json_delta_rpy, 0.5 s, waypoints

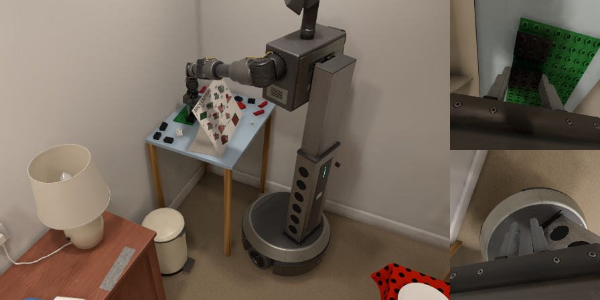R -71 -235 451, -16 0 -99, -89 43 14, 20. L 633 196 830, -1 1 -100, 90 44 0, 46. Base. Camera -820 1315 2042, 56 -53 -63, -69 -73 0

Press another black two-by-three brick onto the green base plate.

{"right": {"position": {"x": 0.1, "y": 0.0, "z": 0.0}}, "left": {"position": {"x": -0.7, "y": 0.6, "z": -17.8}, "rotation": {"roll": 0.1, "pitch": 0.0, "yaw": 0.0}, "grip": 0.33}, "base": {"forward": 0.1, "left": 0.0, "turn_left": 0.0}}
